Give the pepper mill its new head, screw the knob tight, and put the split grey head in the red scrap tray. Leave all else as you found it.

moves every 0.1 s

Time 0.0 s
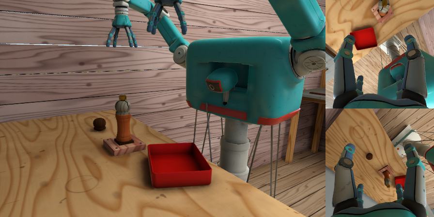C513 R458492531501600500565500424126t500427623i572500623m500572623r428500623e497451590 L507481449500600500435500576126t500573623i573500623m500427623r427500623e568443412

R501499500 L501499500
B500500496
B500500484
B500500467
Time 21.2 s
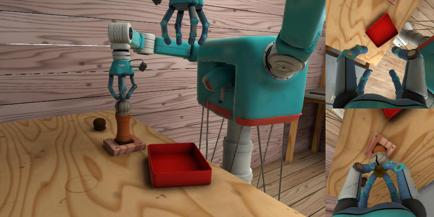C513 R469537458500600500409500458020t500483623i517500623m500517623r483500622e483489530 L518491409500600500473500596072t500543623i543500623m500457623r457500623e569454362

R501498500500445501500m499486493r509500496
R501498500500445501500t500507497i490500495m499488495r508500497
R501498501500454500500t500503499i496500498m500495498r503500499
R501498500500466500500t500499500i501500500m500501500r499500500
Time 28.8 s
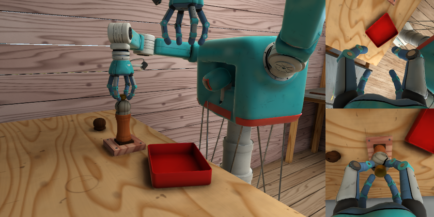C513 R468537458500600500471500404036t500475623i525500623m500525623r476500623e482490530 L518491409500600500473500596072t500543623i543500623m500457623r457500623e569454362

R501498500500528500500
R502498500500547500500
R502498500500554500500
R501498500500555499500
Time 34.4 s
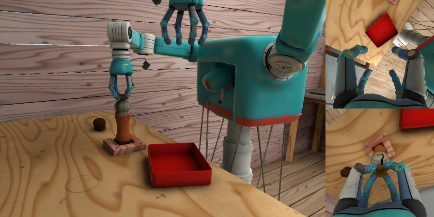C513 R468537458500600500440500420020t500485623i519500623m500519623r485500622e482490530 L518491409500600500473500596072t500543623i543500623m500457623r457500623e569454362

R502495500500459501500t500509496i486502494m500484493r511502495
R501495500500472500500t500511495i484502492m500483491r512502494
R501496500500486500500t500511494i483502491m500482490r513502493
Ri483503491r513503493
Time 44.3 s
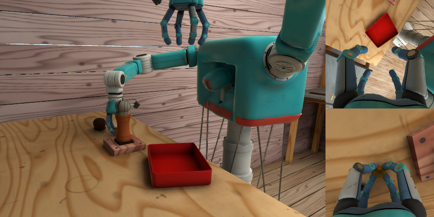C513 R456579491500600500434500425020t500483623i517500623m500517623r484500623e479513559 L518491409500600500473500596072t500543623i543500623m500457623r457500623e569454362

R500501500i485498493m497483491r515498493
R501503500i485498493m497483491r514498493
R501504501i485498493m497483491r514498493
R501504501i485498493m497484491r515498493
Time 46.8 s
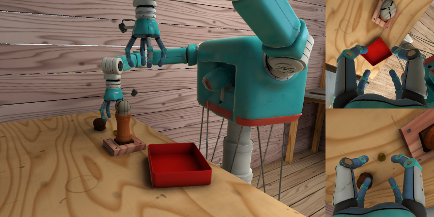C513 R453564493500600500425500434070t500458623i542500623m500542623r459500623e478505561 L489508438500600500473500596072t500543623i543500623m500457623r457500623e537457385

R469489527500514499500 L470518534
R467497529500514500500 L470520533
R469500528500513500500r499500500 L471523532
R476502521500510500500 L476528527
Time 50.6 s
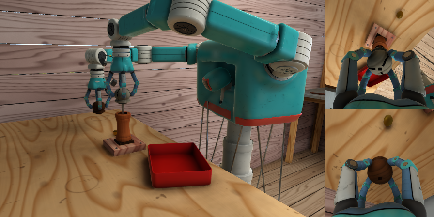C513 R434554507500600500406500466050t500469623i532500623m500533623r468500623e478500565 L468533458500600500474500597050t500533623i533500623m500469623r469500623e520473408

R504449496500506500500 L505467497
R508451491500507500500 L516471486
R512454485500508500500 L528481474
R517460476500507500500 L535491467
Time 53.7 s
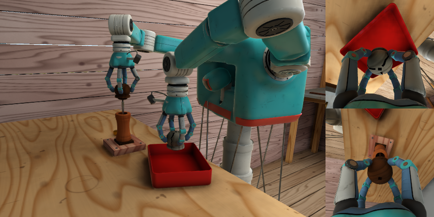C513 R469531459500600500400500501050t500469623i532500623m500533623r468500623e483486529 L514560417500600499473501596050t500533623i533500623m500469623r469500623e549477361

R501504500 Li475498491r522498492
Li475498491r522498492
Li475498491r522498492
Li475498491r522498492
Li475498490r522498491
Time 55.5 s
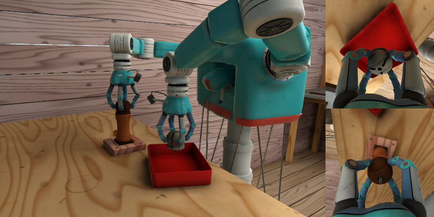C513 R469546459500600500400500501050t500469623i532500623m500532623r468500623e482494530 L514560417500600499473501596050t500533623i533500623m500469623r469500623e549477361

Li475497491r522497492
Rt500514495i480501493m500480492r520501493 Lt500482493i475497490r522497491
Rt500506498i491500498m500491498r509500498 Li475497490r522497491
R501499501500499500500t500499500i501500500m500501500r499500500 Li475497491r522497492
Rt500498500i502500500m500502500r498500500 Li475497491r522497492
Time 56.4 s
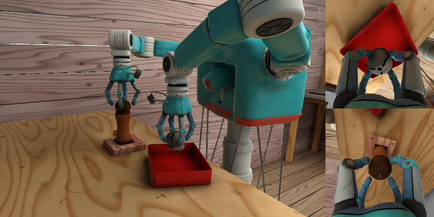C513 R469541459500600500400500500065t500461623i539500623m500539623r462500623e482493530 L514560417500600499473501596050t500533623i533500623m500469623r469500623e549477361

R501461501500499500500t500494500 Li475497491r522497492
R498466508500494500500i503500500 Li475497491r522497492
R495479517500487500500t500503500i497500500m500497500r503500500 Li475497491r522497492
R492490523500484500500t500502500 Li475497491r522497492
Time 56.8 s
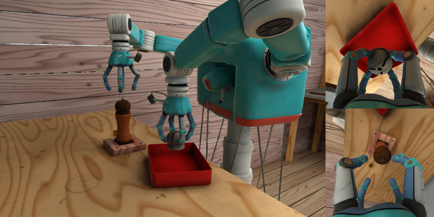C513 R467529463500600500401500487069t500458623i542500623m500541623r459500623e482486533 L514560417500600499473501596050t500533623i533500623m500469623r469500623e549477361

R492496524500483500500t500507500i489500499m500490499r510500499 Li475497491r522497492
R493498523500483500500t500505500i495500500m500495500r505500500 Li475497491r522496492
R493498523500483500500t500507500i493500500m500493500r506500500 Li475496491r522496492
R492499524501482500500t500510500i495500500r504500500 Li475496491r522496492
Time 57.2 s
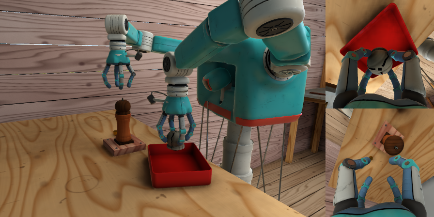C513 R463529472500600500406500465057t500464623i535500623m500535623r465500623e480486542 L514560417500600499473500596050t500533623i533500623m500469623r469500623e549477361

R492499524501482500500t500505500i495500500m500496500r504500500 Li475496491r522496492
R492499523500483500500t500505500i495500500m500495500r504500500 Li475496491r522496492
R492499523500483500500t500503500i495500500r504500500 Li475496491r522496492
R492503524500483501500t500501500i499500500m500498500r502500500 Li475496491r522496492
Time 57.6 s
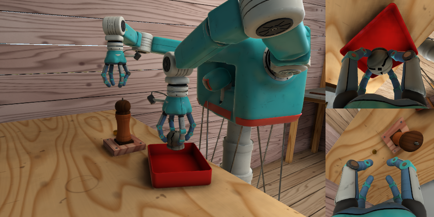C513 R458529484500600500421500438044t500472623i529500623m500529623r470500623e479487551 L514560417500600499473501596050t500533623i533500623m500469623r469500623e549477361

R493509523500483501500t500505498i493500498m500494498r506500498 Li475496491r522496492
R494524518500486500500t500501500i499500500m500499500r501500500 Li475496491r522496492
R496540512500491500500t500503499i496500499m500496499r503500499 Li475496491r522496492
R498549506501496500500t500506499i491500497m500491498r509500498 Li475496491r522496492
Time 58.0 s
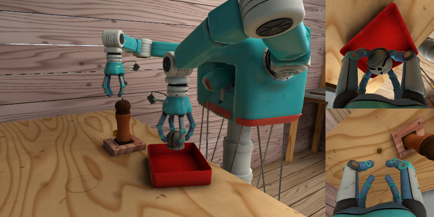C513 R456543491500600500434500425038t500474622i526500622m500526622r473500622e478494559 L514560417500600499473501596050t500533623i533500623m500469623r469500623e549477361

R500550503t500499501i501500501m500501501r500500501 Li475496491r522496492
R501549500 Li475496491r522496492
R501548500m500505502 Li475496490m501522492r522496492
R501540501 Li475496490m501522492r522496492
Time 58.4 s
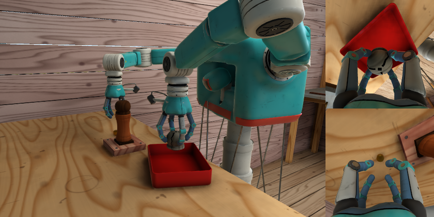C513 R456565491500600501434501425040t500473623i526500623m500527623r473500623e478505560 L514560417500600499473501596050t500533623i533500623m500469623r469500623e549477361

R501529500t500499500 Li475496490m501522492r522496492
R500517500i501500500 Li475496490m501522492r522496492
R501507500 Li475496490m501522492r522496492
R501502500 Li475496490m501522492r522496492
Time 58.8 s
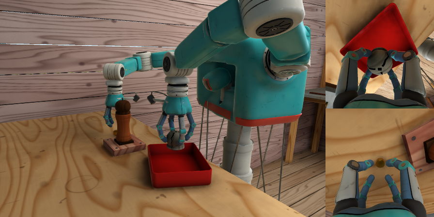C513 R456572491500600501434501425041t500473623i527500623m500527623r473500623e478510559 L514559417500600499473501596050t500533623i533500623m500469623r469500623e549477361

Li475496490m501522492r522496492
Li475496490m501522492r522496492
Li475496490m501522492r522496492
Li475496490m501522492r522496492
R501503501 Li475496490m501522492r522496492
R500508501499499500500 Li475496490m501522492r522496492
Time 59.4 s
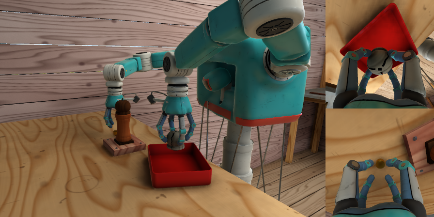C513 R456574491500600501434500425041t500473623i528500623m500527623r473500623e478511559 L514560417500600499473501596050t500533623i533500623m500469623r469500623e549477361

R500515500 Li475496490m501522492r522496492
R500519500 Li475496490m501522492r522496492
R501517500 Li475496490m501522492r522496492
R501510500t500503500i497500500m500497500r502500500 Li475496490m501522492r522496492
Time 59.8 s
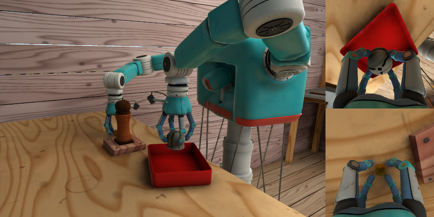C513 R456581491500600500434500424041t500473623i528500623m500527623r473500623e479515559 L514560417500600499473501596050t500533623i533500623m500469623r469500623e549477361

R501504500t500505500i495500500m500495500r505500500 Li475496490m501523492r522496492
R501501501500501500500t500505500i495500500m500495500 Li475496490m501523492r522495492
Rt500505500i494500500m500495500r505500500 Li475496490m501523492r522495492
Rt500505500i494500500m500494500r505500500 Lt500483494i475496491m501523492r522495492
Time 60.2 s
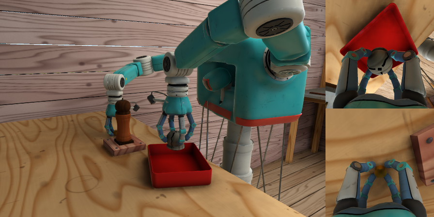C513 R456582491500600500434500425030t500479623i522500623m500522623r478500623e479515559 L514560417500600499473501596050t500533623i533500623m500469623r469500623e549477361

Rt500505500i494500500r505500500 Li475495491m501523492r522495492
Rt500505500i494500500m500494500r505500500 Li475495490r522495492
Rt500505500i494500500m500494500r505500500 Li475495490r522495492
Rt500501500i499500500m500499500r505500500 Li475495490m501523491r522495492
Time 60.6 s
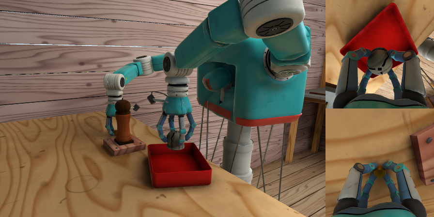C513 R456582491500600500434500425022t500483624i518500624m500518624r482500624e479515559 L514559417500600499473501596050t500533623i533500623m500469623r469500623e549477361

R501498500t500505497i493500496m500493496r506500497 Li475495490m501523491r522495492
R501494500t500510495i485500492m500485492r513500493 Li475495490m501523491r522495492
R501486500500499500500t500515492i478500488m500478488r519500489 Li475495490m501523491r522495492
R501473500500497500500t500514493m500479489 Li475495490m501523491r522495492
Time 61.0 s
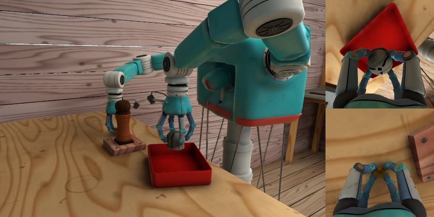C513 R456578491501600500435500424020t500484623i517500623m500517623r483500623e479514559 L514560417500600499473501596050t500533623i533500623m500469623r469500623e549477361

R501461500500496501500i480500489m500480489 Li475495490m501523491r522495492
R501453500500495501500 Li475495490m501523491r522495492
R501449500500495500500 Li475495490m501523491r521495492
R501448500500495500500 Li475495490m501523491r521495492
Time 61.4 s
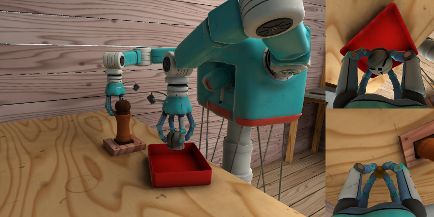C513 R456558491500600500440500420019t500484623i517500623m500517623r483500623e478504560 L514560417500600499473501596050t500533623i533500623m500469623r469500623e549477361

R501448500500495500500 Li475495490m501523491r521495492
R502448497500494500500 Li475495490m501523491r521495492
R504449493500494500500 Li475495490m501523491r521495492
R508455483500493500500 Li475495490m501523491r521495492
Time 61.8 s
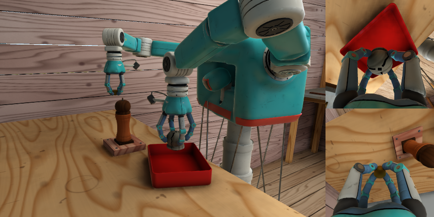C513 R456536489499600500448499415019t500484623i517500623m500517623r483500623e478493559 L514560417500600499473501596050t500533623i533500623m500469623r469500623e549477361

R512462472500491500500 Li475495490m501523491r521495492
R515475463500491500500 Li475495490m501523491r521495492
R517487456500492500500 Li475495490m501523491r521495492
R517495455500492500500 Li475495490m501523491r521495492
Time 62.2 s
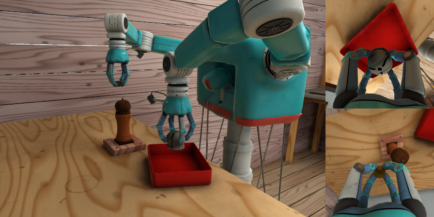C513 R462528474500600500458500409019t500484623i517500623m500517623r483500623e479486544 L514560417500600499473501596050t500533623i533500623m500469623r469500623e549477361

R517498456500492500500 Li475495490m501523491r521495492
R514503466500494500500 Li475495490m501523491r521495492
R509508478500497500500 Li475495490m501523491r521495492
R504508490 Li475495490m501524491r521495492
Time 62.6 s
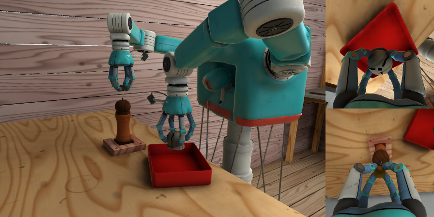C513 R468530459500600500466500406019t500484623i517500623m500517623r483500623e483487530 L514560417500600499473501596050t500533623i533500623m500469623r469500623e549477361

R502505497 Li475495490m501524491r521495492
Li475495490m501524491r521495492
R502499500500499501500 Li475495490m501523491r521495492
Li475495490m501523491r521495492
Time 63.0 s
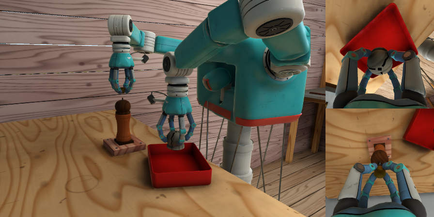C513 R469531458500600500467500406019t500484623i517500623m500517623r483500623e483487529 L514560417500600499473501596050t500533623i533500623m500469623r469500623e549477361

Li475495490m501523491r521495492
R500498501 Li475495490m501524491r521495492
Li475495490m501524491r521495492
Li475495490m501523491r521494492
R501500500 Li475495490m501523491r521494492
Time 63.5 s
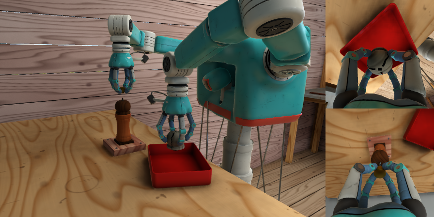C513 R469531458499600500467500406019t500484623i517500623m500517623r483500623e483487529 L514560417500600499473501596050t500533623i533500623m500469623r469500623e549477361

R502503501499501499500 Li475495490m501523491r521494492
R502504501 Li475495490m501524491r521494492
R501503501 Li475495490m501524491r521494492
R501504500 Li475494490m501523491r521494492
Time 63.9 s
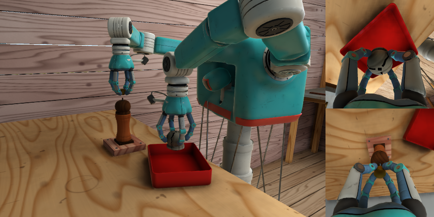C513 R469533459500600499466499406019t500484623i517500623m500517623r483500623e483489530 L514560417500600499473501596050t500533623i533500623m500469623r469500623e549477361

R501504500 Li475494490m501523491r521494492
R501504500 Li475494490m501523491r521494492
R501504500 Li475494490m501524491r521494492
R501504500 Li475494490m501524491r521494492
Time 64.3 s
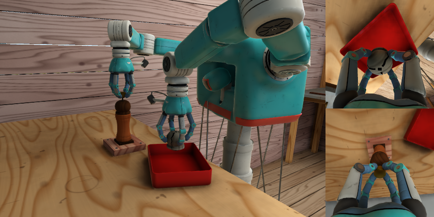C513 R469536459500600499466500406019t500484623i517500623m500517623r483500623e482490530 L514560417500600499473501596050t500533623i533500623m500469623r469500623e549477361

R501503500 Li475494490m501523491r521494492
R501503501 Li475494490m501523491r521494492
R502504501 Li475494490m501523491r521494492
Li475494490m501524491r521494492
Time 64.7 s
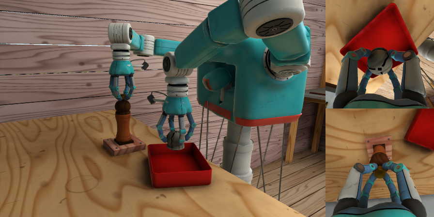C513 R469538458500600499466499406019t500484623i517500623m500517623r483500623e482491530 L514560417500600499473501596050t500533623i533500623m500469623r469500623e549477361

R501498501 Li475494491m501524491r521494493
Li475494490m501523491r521494492
Li475494490m501523491r521494492
Li475494490m501523491r521494492
Lt500484494i475494490m501524491r521494492
